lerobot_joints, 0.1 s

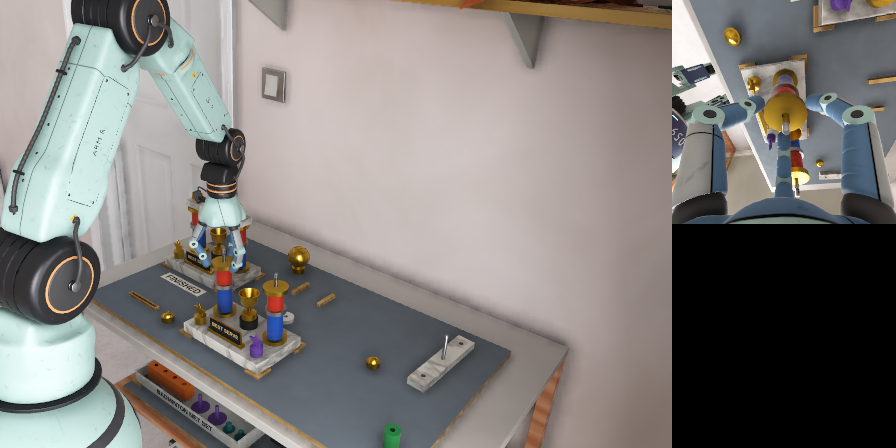R joints -13 17 118 -3 38 53, 396 93 169, 0 0 -100, 78 -62 0, 54, tips 0 -33 147, 31 18 147, -30 17 147. Torso joints 278. Base. Camera -351 -727 754, 74 53 -41, 60 -80 6
{"j1.pos": -12.8, "j2.pos": 16.7, "j3.pos": 117.8, "j4.pos": -2.7, "j5.pos": 38.0, "j6.pos": 53.3, "grip.pos": 38, "thumb_x.pos": 0.0, "thumb_y.pos": -33.5, "thumb_z.pos": 146.6, "index_x.pos": 31.3, "index_y.pos": 18.2, "index_z.pos": 146.8, "middle_x.pos": -30.1, "middle_y.pos": 17.3, "middle_z.pos": 146.8, "t1.pos": 278.2, "forward.pos": 0.0, "left.pos": 0.0, "turn_left.pos": 0.0}

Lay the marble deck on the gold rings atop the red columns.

{"j1.pos": -12.8, "j2.pos": 16.7, "j3.pos": 117.8, "j4.pos": -2.7, "j5.pos": 38.0, "j6.pos": 53.3, "grip.pos": 43, "thumb_x.pos": 0.0, "thumb_y.pos": -38.7, "thumb_z.pos": 146.5, "index_x.pos": 34.0, "index_y.pos": 19.6, "index_z.pos": 146.9, "middle_x.pos": -33.8, "middle_y.pos": 19.7, "middle_z.pos": 146.8, "t1.pos": 278.2, "forward.pos": 0.0, "left.pos": 0.1, "turn_left.pos": 0.0}
